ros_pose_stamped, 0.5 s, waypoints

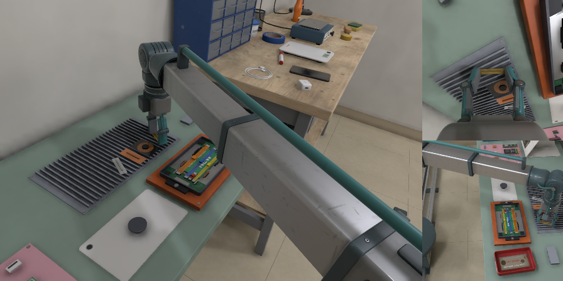R 844 -401 23, 0 0 -100, -91 42 0, 52. Camera 403 129 509, 37 -72 -58, -85 -51 10
pose: {position: {x: 0.8442, y: -0.4008, z: 0.0226}, orientation: {x: 0.537, y: -0.843, z: -0.002, w: 0.001}}
gripper: {position: 0.0520}

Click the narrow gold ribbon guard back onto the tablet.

pose: {position: {x: 0.8443, y: -0.4009, z: 0.0208}, orientation: {x: 0.537, y: -0.843, z: -0.001, w: 0.001}}
gripper: {position: 0.0330}
